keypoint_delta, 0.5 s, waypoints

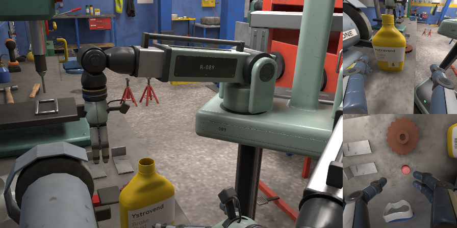R -187 400 770, 0 100 0, 27 0 -96, 56, tips 0 -37 145, 12 36 147, -12 36 147. L 46 405 504, -50 34 80, 85 0 53, 126, tips 0 76 146, 12 -74 147, -12 -74 147. Camera 1429, 0 36 93, 100 0 0

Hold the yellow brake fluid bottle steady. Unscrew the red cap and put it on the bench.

done
